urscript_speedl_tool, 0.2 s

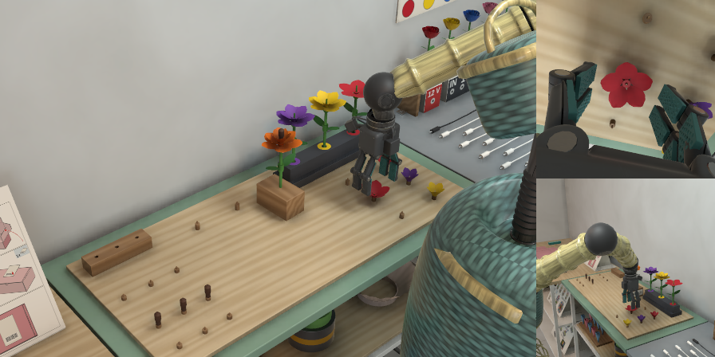R 254 1052 1523, 0 100 0, 76 0 65, 79. Base. Camera 1126, 0 57 82, 100 0 0

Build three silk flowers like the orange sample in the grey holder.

speedl(in_tool([-0.004, -0.001, 0.048, 0.00, 0.00, 0.00]), a=5)
rq_move(76)
set_base([0.000, 0.000, 0.00])
